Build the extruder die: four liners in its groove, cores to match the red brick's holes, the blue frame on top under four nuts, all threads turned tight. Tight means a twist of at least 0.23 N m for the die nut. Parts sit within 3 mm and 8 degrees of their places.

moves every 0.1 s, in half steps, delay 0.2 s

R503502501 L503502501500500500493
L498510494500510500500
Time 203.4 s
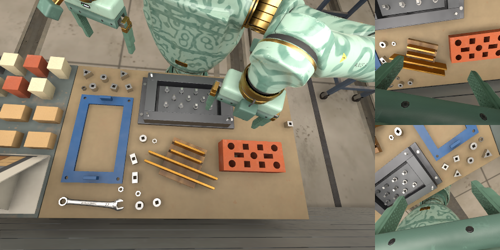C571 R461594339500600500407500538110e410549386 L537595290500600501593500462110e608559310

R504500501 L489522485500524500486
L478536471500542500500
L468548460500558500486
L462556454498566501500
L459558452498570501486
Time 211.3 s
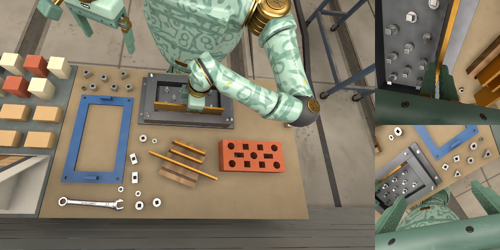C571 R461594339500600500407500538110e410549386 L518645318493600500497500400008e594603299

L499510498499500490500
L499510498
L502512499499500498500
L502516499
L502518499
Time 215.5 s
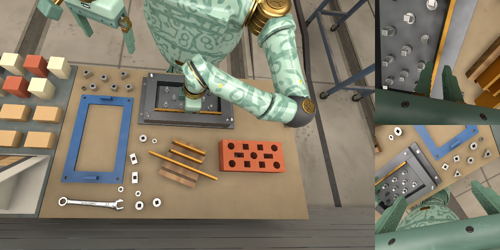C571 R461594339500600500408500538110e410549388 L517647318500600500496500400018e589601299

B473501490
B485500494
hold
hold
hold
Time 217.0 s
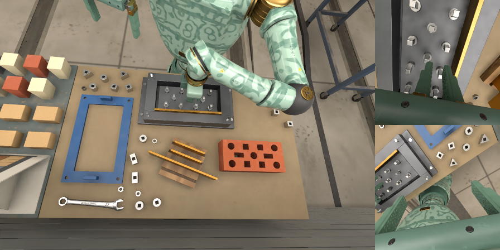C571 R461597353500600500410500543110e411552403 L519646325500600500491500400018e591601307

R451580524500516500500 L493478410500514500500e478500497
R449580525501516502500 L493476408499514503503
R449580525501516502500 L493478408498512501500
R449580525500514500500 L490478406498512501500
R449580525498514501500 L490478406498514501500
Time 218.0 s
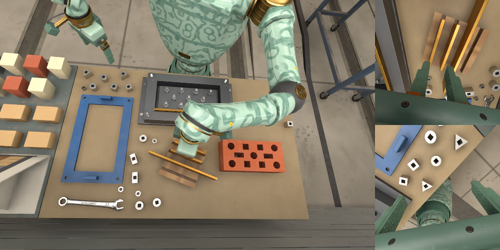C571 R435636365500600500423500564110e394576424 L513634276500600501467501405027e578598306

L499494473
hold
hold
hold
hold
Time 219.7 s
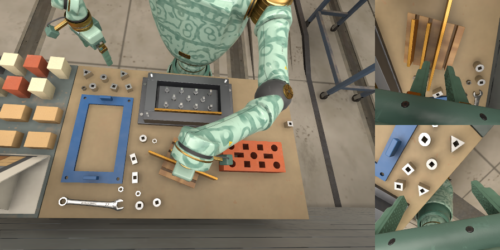C571 R434638366500600500424500565110e394577425 L512637267500600500463501407027e572600306

L503574503
L503558503
L503548503
L503542503
L504524501
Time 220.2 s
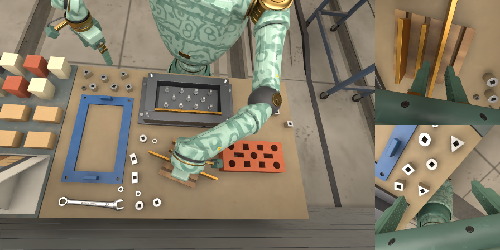C571 R434638366500600500424500565110e394577425 L511655267500600501463501407027e572611308

L504508501
hold
L503500503498500501473
hold
hold
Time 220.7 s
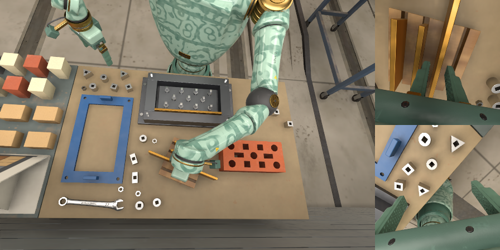C571 R434638366500600500424500565110e394577425 L512657267500600500463500407027e573613309

hold
hold
hold
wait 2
L503470503
L504438505503498501500
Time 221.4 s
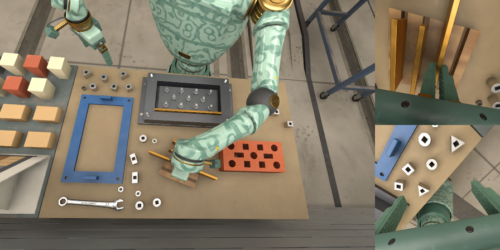C571 R434638366500600500424500565110e394577425 L512657267500600500463500407008e573613309

L504406518501494502500
L506392536498488501500
L507410565498486501500
L509444592501488502500
L510474608501490502500
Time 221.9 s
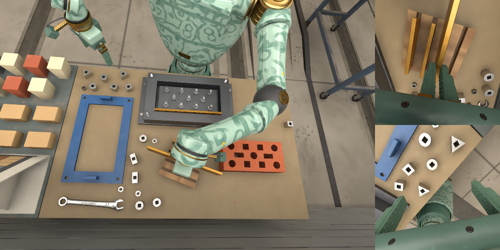C571 R434638366500600500424500565110e394577425 L512639272501600500469500405008e578601306

L512486614501490502500e521488499
L513494616503490501500e510490499
L513496616502490499500
L512494614500490500500
L510492615501490502500
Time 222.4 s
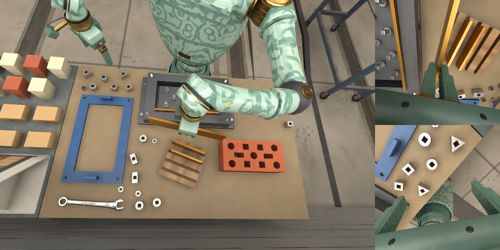C571 R434638366500600500424500565110e394577425 L515635301500600500480500402008e588597306

L513494616503490501500
L513496616502490499500e459478497
L512496614500490500500e451478497
L511494610500490500500e442470498
L510494594500492500500e441468498
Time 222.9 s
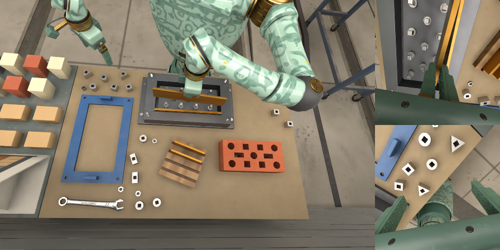C571 R434638366500600500424500565110e394577425 L517635331500600500491500400008e586591306

L509496571500494500500e447474498
L505494541e458482501
Le473490501
hold
hold
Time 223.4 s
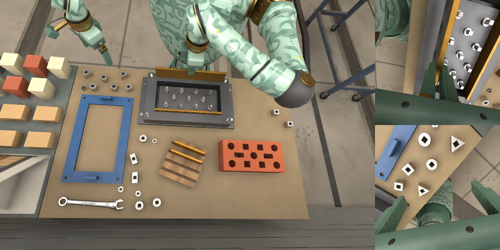C571 R434638366500600500424500565110e394577425 L518634350500600500497500400008e578587306

hold
hold
L504510501501500504500
L504524499501500508500
L506530498501500508500
L506528500501500508500
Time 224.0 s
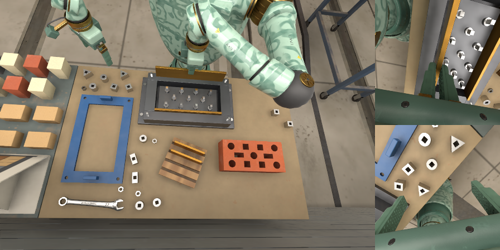C571 R434638366500600500424500565110e394577425 L518636350498600501497501400008e580591306

L507524502
L505522503
L507514502
L509508501
L504506501499498496500
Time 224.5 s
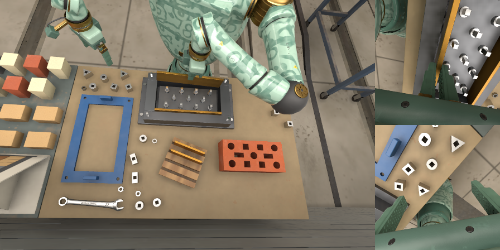C571 R434638366500600500424500565110e394577425 L519645349493600501497501400008e583599306

L501508502499498490500
R503502501 L499510504499500490500
L500510506500502494500
L502512506
L503516503
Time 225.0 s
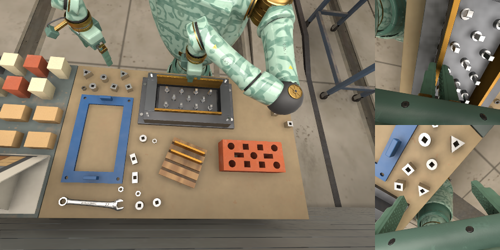C571 R433638366500600500424500565110e394577425 L519648350500600500497500400008e579599306

L503518503
L503518501
L503516501
L503514501
L503510501
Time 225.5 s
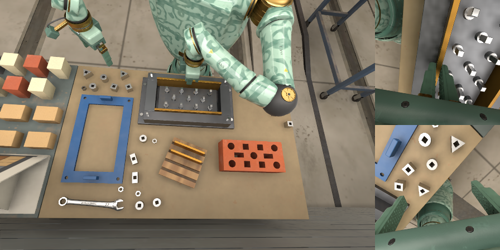C571 R434638365500600500424500565110e394577425 L519654350500600500496500400008e579604306

L503508501
hold
hold
L503496501
hold
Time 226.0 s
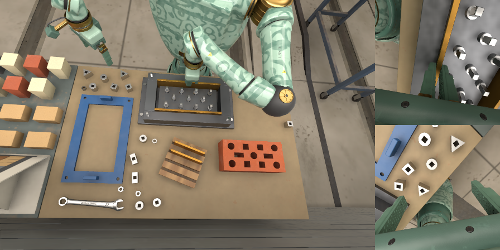C571 R434638366500600500424500565110e394577425 L519655350500600500497500400008e579605307

hold
L503496501
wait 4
L503496501500500500510
L503502501
hold
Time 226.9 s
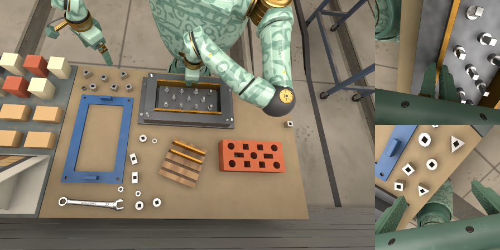C571 R434638366500600500424500565110e394577425 L519655350500600500497500400008e579604307

L504488501
L504462501
L505452477500504500500
L505458437500512500503
L507472407500514500500e536496501
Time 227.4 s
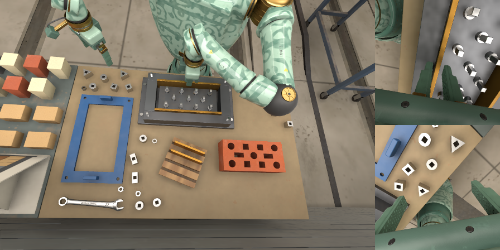C571 R434638366500600500424500565110e394577424 L519650349500600500496500400018e580598306

L507486394500514500500e532512502
L506494391500514500500e522514503
L506496389498514501503e511512503
L508496390498512501500e503510501
L508496390498512501500e489510499
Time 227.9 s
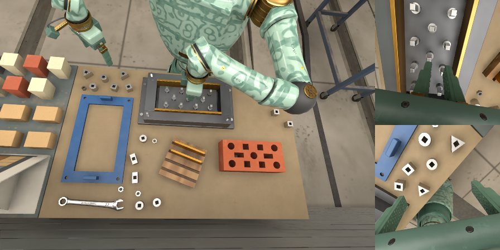C571 R434638366500600500424500565110e394577425 L519644323500600501483501401024e593600307

L507496388498514501500e476510497
L506498389498514501503
L506498389496512501500
L506496391496512499500
L506498403497512499500
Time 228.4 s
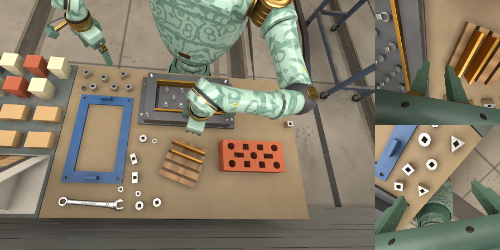C571 R434638366500600500424500565110e394577425 L520642293500600502471501404027e592602307

L506498422498510501500
L505500452498506501500
L502502480
hold
hold
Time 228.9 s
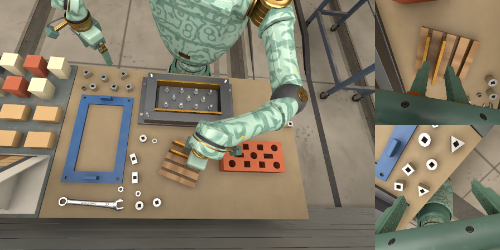C571 R434638366500600500424500565110e394577425 L521641272500600502463501407027e586602306

hold
hold
hold
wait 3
L489524506
L476546510
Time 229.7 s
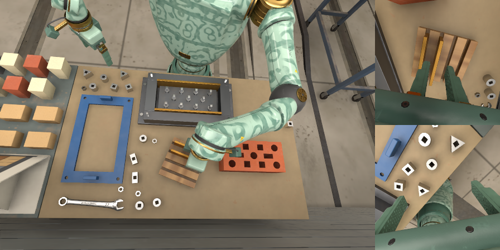C571 R434638366500600500424500565110e394577425 L521641272500600501464501407027e586603306

L472556511
L480556509e461540509
L492554507498502501500
L499546504
L501526502
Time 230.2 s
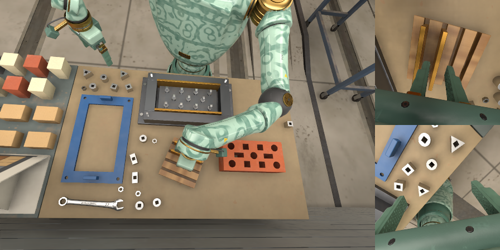C571 R434638366500600500424500565110e394577425 L515655274500600500463501407027e581612308

L503510501
hold
L504500501500500500473
hold
L503502501
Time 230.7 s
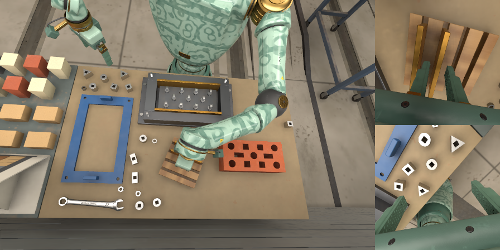C571 R434638366500600500424500565110e394577425 L515658274500600500463500407008e580614309

hold
hold
hold
L503476501
L503446503499502503500
L501416508499512503500
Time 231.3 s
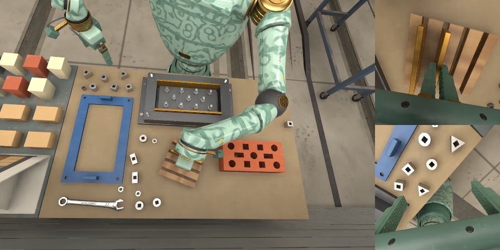C571 R434638366500600500424500565110e394577425 L515657274500600500463501407008e580613308

L497400516498528501500
L485414539498542501500
L472442564500552500500
L462470588500556500500
L454486604500556500500
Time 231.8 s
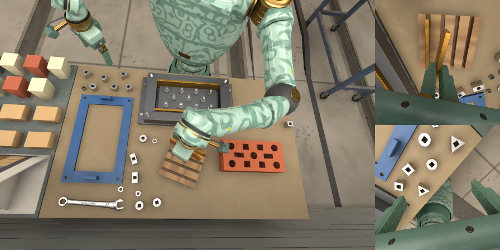C571 R434638366500600500424500565110e394577425 L511636282500600500438500422008e580601306

L452498610500554500500e441506505
L450498611500554500500
L450498611500556500500
L450498611500554500500e423488510
L453498608500552500500e420488514
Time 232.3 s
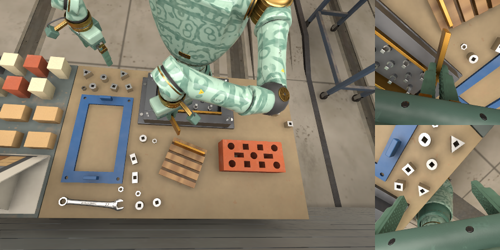C571 R434638366500600500424500565110e394577425 L498635310500600499407500462008e570602307

L459498600500548500500e420494518
L467498580500540500500
L477498558501528502500
L489498531501514502500
hold
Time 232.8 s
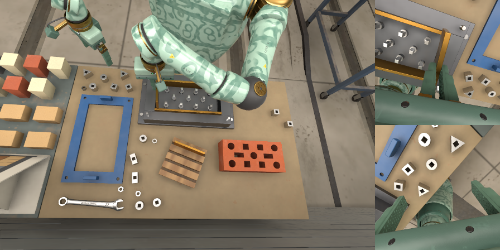C571 R434638366500600500424500565110e394577424 L487635333500600499400500501008e555601310

hold
L504498501500500500500
hold
hold
L506508504506500500500
L508518504513502500500
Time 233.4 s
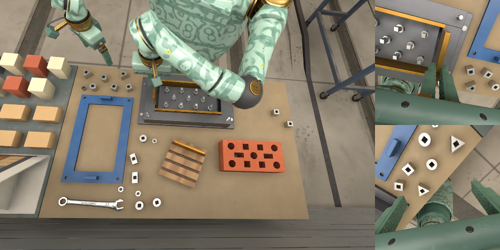C571 R434638366500600500424500565110e394577425 L486635335500600500400500503008e554601310

L508522499516502499500
L505520496516500499500
L503518497
L504516499
L504512499
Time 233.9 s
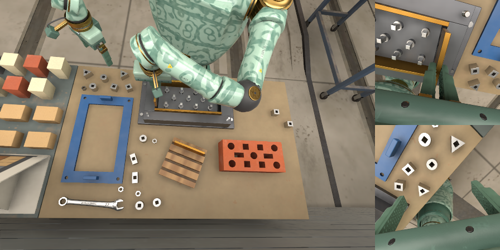C571 R434638366500600500424500565110e394577425 L487640334501599512400500503008e556608311

L503506497
L502506499492500501500
L504510505482500502500
L504516505482500502500
L503520503488500502500
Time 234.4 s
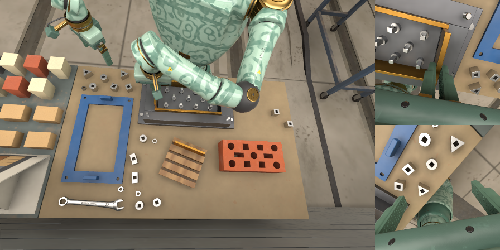C571 R434638366500600500424500565110e394577425 L487643335500600506400500503008e556609311

L501522502494500500500
L499522503e478522516
L500522500
L500524500
L500524500
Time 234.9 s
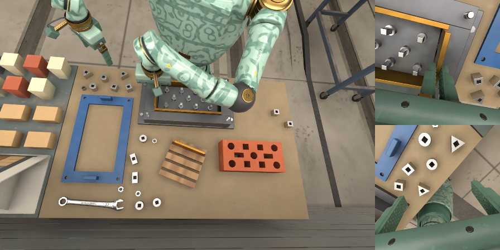C571 R434638366500600500424500565110e394577424 L487649335500600500400500504008e555614313

L500522500
L502520499
L502516499
L500512500
L500510500
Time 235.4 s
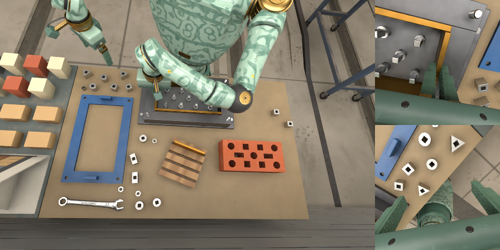C571 R434638366500600500424500565110e394577425 L487655335500600500400500504008e556619315

hold
hold
L503498501500500500500
hold
hold
hold
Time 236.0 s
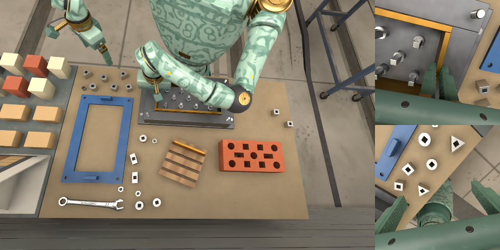C571 R434638366500600500424500565110e394577425 L487656335501600501400501504008e556619315

L503502501501500502510
hold
L503500501500500500500
L503486501498500501500
L503468501
L503460501
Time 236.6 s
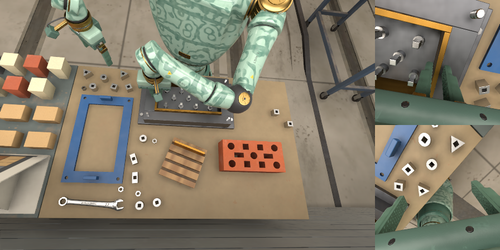C571 R434638366500600500424500565110e394577425 L486656335500600501400500504018e556618314

L503460501
L503474501
hold
hold
hold
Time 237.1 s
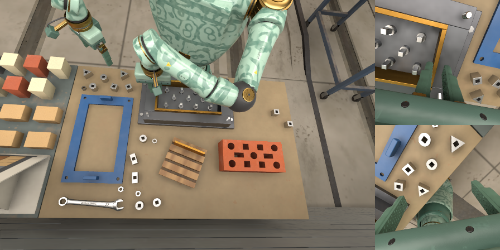C571 R434638366500600500424500565110e394577425 L486647335500600500400500504018e555611312

B501500508
B503501523
B506502540
B507503553
B508503559
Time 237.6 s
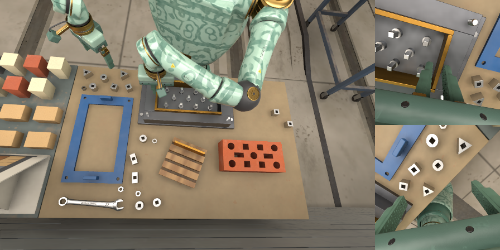C571 R438638358500600500420501560110e394577414 L492647331500600500400500497018e562611313

B508502558
L503500503 B507502549
B505502535
B502501517
hold
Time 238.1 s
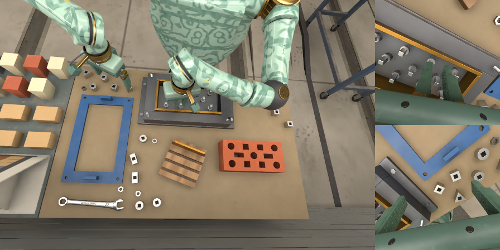C571 R452638337500600500410500544110e399577384 L511647320500600500402500478018e583611316

hold
hold
hold
hold
hold
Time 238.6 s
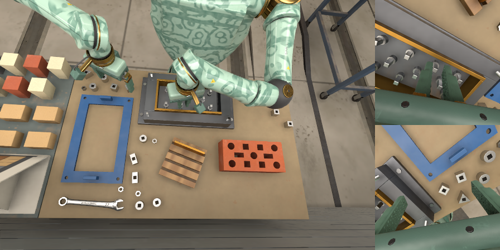C571 R453638336500600500410500544110e400577383 L512647320500600500403500478018e584611316

L509498482500486500500
L517494456500470500504
L524492433500454500500
L528490419501442502500
L531486408499436503500e499480496
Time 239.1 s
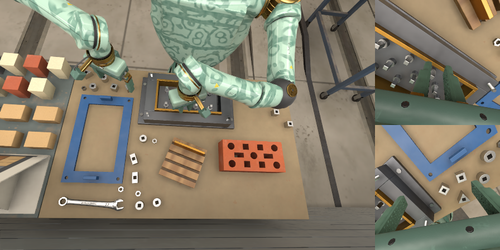C571 R453638336500600500410500544110e400577383 L514646312501600500409501458022e587608316

L530486406498434501505e491480497
L531488410500436500500e484478497
L529488417500440500500
L522490434498452501500
L517494455498466501500
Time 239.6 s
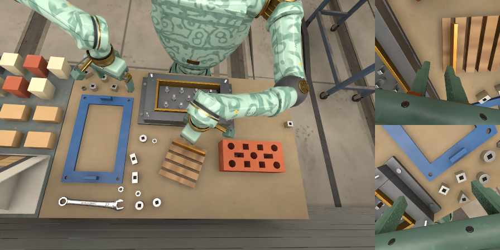C571 R453638336500600500410500544110e399577383 L522642287500600501448501414027e590602314

L510498478498482501500
hold
hold
hold
hold
